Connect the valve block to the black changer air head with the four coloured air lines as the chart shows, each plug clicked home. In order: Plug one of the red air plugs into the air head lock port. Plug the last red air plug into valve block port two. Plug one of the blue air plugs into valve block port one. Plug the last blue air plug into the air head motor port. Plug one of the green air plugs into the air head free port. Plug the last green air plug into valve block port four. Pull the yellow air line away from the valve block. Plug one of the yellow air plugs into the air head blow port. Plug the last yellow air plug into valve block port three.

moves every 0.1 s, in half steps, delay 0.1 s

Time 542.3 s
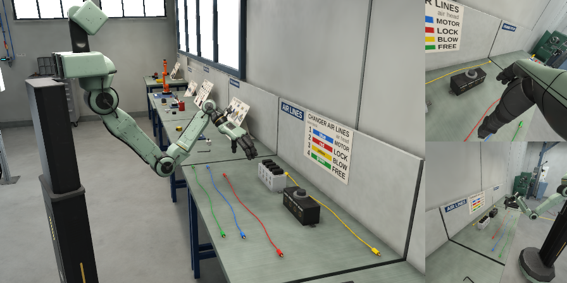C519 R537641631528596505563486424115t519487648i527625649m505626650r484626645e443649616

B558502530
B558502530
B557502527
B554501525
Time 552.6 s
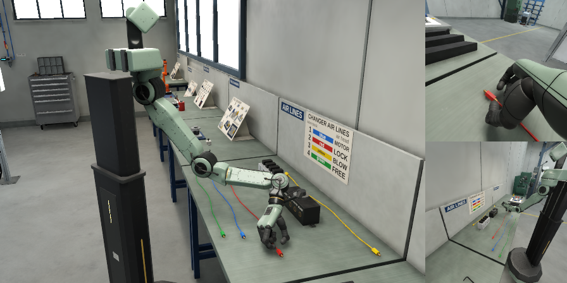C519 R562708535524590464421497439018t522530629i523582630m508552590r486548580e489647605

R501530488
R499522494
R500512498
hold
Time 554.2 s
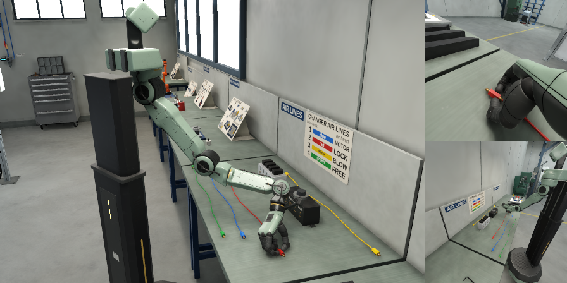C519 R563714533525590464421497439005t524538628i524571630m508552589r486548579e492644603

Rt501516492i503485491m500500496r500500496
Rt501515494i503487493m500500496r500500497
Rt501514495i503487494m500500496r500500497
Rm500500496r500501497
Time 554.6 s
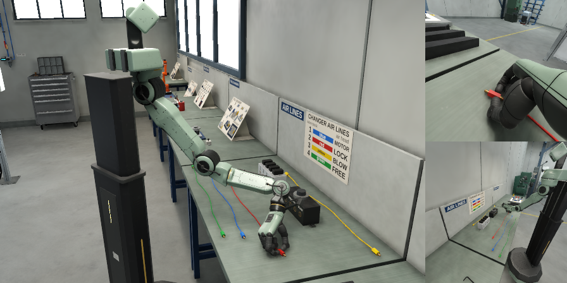C519 R563714533524590464421497439002t523540627i526569629m508552583r486548574e492644603

Rm500500496r500501497
Rt502514494i500486492r500501497
R498504502t502515494m500501498
R498488502i499485491m500501498r500501498
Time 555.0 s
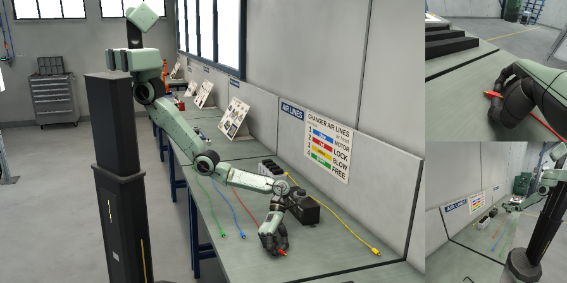C519 R563714533524590464421497439001t522540627i529569630m508552579r486550570e492644603

R497470503500498500500t503516493i498485491m500502498
R500456520500490500500t504517492i497484491r500501498
R502454539500484500500t505515493i498487493m500501498r500501498
R503456554500480498500t505518492i502484491
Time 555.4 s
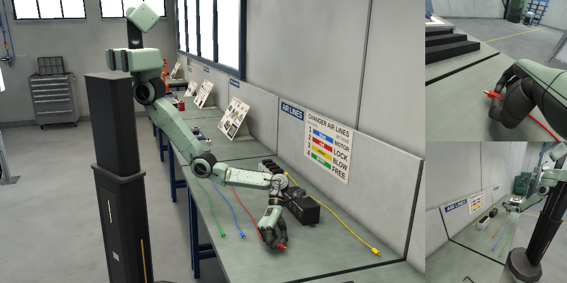C519 R562707536526590465424497435001t521540628i526568630m508554577r486551568e488647605

R504458566500474498500t505519490i502482489
R505462575500468498500
R505460583500464498500
R506460587502464498500
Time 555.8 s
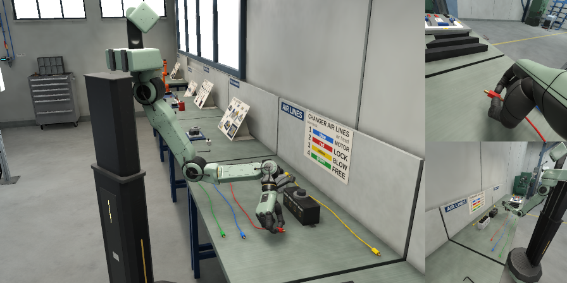C519 R563698551534590472439499421001t522541628i525568631m508554576r486551567e478655613

R506466589502464498500
R506474589502462498500
R508484590502462498500
R508492590502462498500
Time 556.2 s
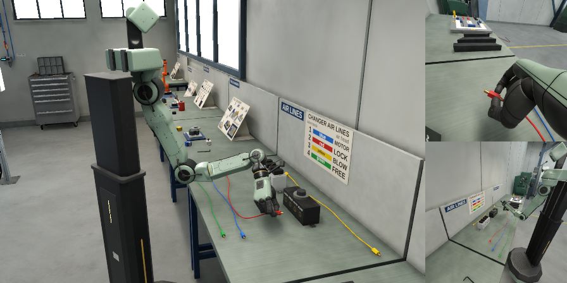C519 R565690571541590484463500407001t522541628i525568631m508554576r486551567e467661620

R506500589502462498500
R506508589504464499500
R506518587504462499500
R506524587504462499500
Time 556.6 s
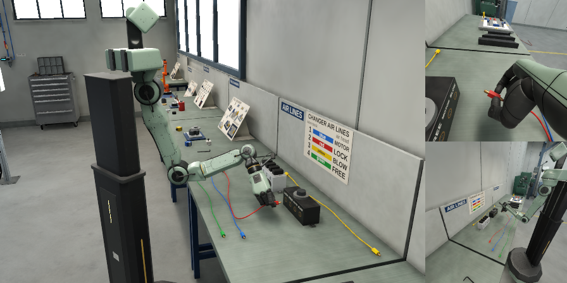C519 R566691592544590498491502400001t522541628i525568631m508554576r486551567e458664624

R506528589504462499500
R508530588504464499500
R508536577504468499500
R511540564504474499500
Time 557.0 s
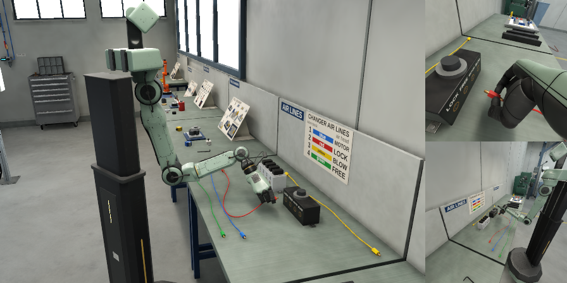C519 R567696609543590510515504401001t522541628i525568631m508554576r486551567e450666626

R511540537502484498500
R509534514
R505520503502498500500
Rt505518491i503484491r500501500
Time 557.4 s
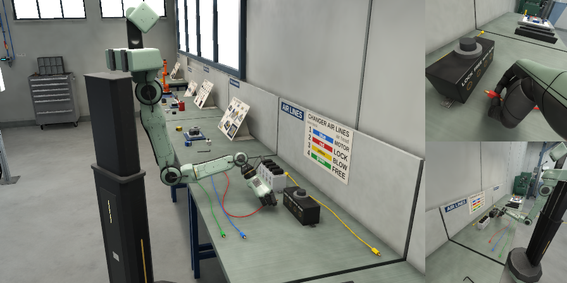C519 R569706619542589517528505404001t522541628i525568631m508554576r486551567e448666627

Rt504513493i502488493m500500499r500501499
Rt504509496i501492496m500501499
R502500500
R506500501499500506500
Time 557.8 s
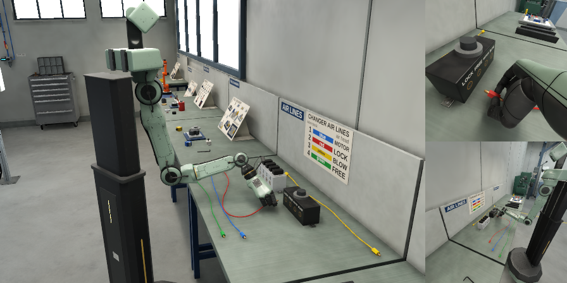C519 R569706619542589518528506404002t524540628i524568631m508555575r486552566e448666627

R512498502498500510500m500499501r500500501
R516496503497500514500t502510495i502491495
R516496503495500515500t502509496i502492496
R518496504494500517500t502510495i502491495
